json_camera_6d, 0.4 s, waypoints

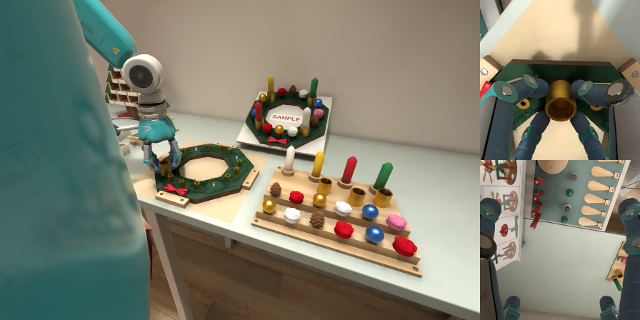R 512 -50 -98, 0 86 51, -55 -43 72, 126, tips 0 -73 123, 72 0 123, 0 72 123, -72 0 123. L -194 9 522, -1 86 52, -94 -19 30, 33, tips 0 23 123, 23 0 123, 0 -23 123, -24 0 123. Base. Head 57 31. Camera 314, 0 -86 -51
{"right": {"position": [0.512, -0.050, -0.098], "rotation": [-0.835, 0.283, -0.472, -0.551, -0.429, 0.716], "gripper": 0.126, "thumb": [0.000, -0.073, 0.123], "index": [0.072, 0.000, 0.123], "middle": [0.000, 0.072, 0.123], "ring": [-0.072, 0.000, 0.123]}, "left": {"position": [-0.194, 0.009, 0.522], "rotation": [-0.353, 0.482, -0.802, -0.936, -0.188, 0.299], "gripper": 0.033, "thumb": [0.000, 0.023, 0.123], "index": [0.023, 0.000, 0.123], "middle": [0.000, -0.023, 0.123], "ring": [-0.024, 0.000, 0.123]}, "base": [0.000, 0.000, 0.000], "head": [0.988, 0.539]}

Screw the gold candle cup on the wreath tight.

{"right": {"position": [0.512, -0.050, -0.098], "rotation": [-0.835, 0.284, -0.472, -0.551, -0.429, 0.716], "gripper": 0.126, "thumb": [0.000, -0.073, 0.123], "index": [0.072, 0.000, 0.123], "middle": [0.000, 0.072, 0.123], "ring": [-0.072, 0.000, 0.123]}, "left": {"position": [-0.194, 0.008, 0.522], "rotation": [-0.354, 0.481, -0.802, -0.935, -0.189, 0.299], "gripper": 0.027, "thumb": [0.000, 0.019, 0.123], "index": [0.019, 0.000, 0.123], "middle": [0.000, -0.019, 0.123], "ring": [-0.020, 0.000, 0.123]}, "base": [0.000, 0.000, 0.000], "head": [0.975, 0.540]}
